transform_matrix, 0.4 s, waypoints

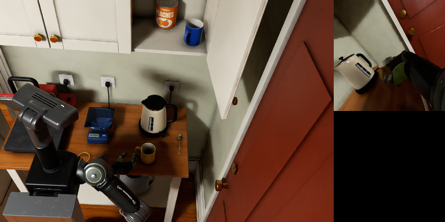R 318 -265 102, 95 -22 -20, -22 -98 3, 27, tips 16 28 114, 26 72 114, 7 72 114, -12 46 64, -26 44 58. Camera -543 -367 1444, 66 -5 -75, 1 -100 8
matrix: 0.203 -0.217 0.955 0.318 -0.011 -0.976 -0.219 -0.265 0.979 0.034 -0.201 0.102; gripper: 0.027; thumb: 0.016 0.028 0.114; index: 0.026 0.072 0.114; middle: 0.007 0.072 0.114; ring: -0.012 0.046 0.064; little: -0.026 0.044 0.058

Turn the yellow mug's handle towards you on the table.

matrix: 0.101 -0.429 0.898 0.361 -0.051 -0.903 -0.426 -0.278 0.994 -0.003 -0.113 0.064; gripper: 0.028; thumb: 0.016 0.029 0.114; middle: 0.007 0.071 0.114; little: -0.026 0.044 0.057
